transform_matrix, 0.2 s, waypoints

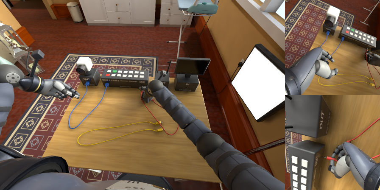R 610 115 794, 42 80 -44, 3 -50 -87, 0, tips 17 35 106, 19 56 108, 7 45 63, -10 43 56, -22 42 51. L 402 358 963, 3 -73 -68, -63 -54 56, 13, tips 15 -27 124, 15 -67 125, 6 -44 74, -10 -40 66, -21 -39 59. Base. Head 12 53. Camera 142 -14 1409, 58 15 -80, 21 -98 -2
right matrix: 0.907 0.033 0.420 0.610 -0.350 -0.495 0.795 0.115 0.234 -0.868 -0.438 0.794; gripper: 0.000; thumb: 0.017 0.035 0.106; index: 0.019 0.056 0.108; middle: 0.007 0.045 0.063; ring: -0.010 0.043 0.056; little: -0.022 0.042 0.051
left matrix: 0.776 -0.630 0.035 0.402 -0.408 -0.543 -0.734 0.358 0.481 0.556 -0.678 0.963; gripper: 0.013; thumb: 0.015 -0.027 0.124; index: 0.015 -0.067 0.125; middle: 0.006 -0.044 0.074; ring: -0.010 -0.040 0.066; little: -0.021 -0.039 0.059
base: 0.000 0.000 0.000
head: 0.216 0.926

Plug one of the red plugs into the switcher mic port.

right matrix: 0.906 0.025 0.423 0.618 -0.357 -0.496 0.792 0.116 0.229 -0.868 -0.440 0.793; thumb: 0.019 0.045 0.101; index: 0.021 0.046 0.102; little: -0.021 0.042 0.051
left matrix: 0.775 -0.631 0.035 0.402 -0.408 -0.542 -0.735 0.357 0.482 0.556 -0.677 0.963; gripper: 0.014; ring: -0.010 -0.040 0.067; little: -0.021 -0.040 0.059
